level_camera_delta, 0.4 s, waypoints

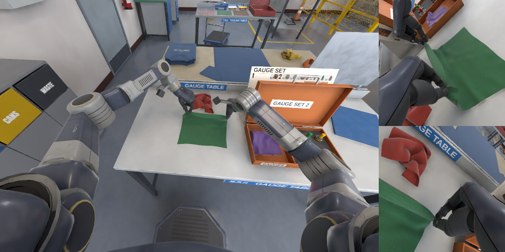R 203 519 472, 0 100 0, 13 0 99, 0, tips 16 38 125, 17 51 126, 6 45 63, -10 43 56, -22 42 51. L -14 503 493, 0 100 2, -98 0 20, 0, tips 15 -47 124, 15 -60 126, 6 -45 63, -10 -43 56, -22 -42 51. Base. Head 5 52. Camera 606, 0 79 61, 100 0 0

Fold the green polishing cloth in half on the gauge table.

R498503475500500500501t503532485i506470484m500500500r500500500l501499501 L496509475499499500500t504473487i506529486m500501500r500500500l500500500 B500500500
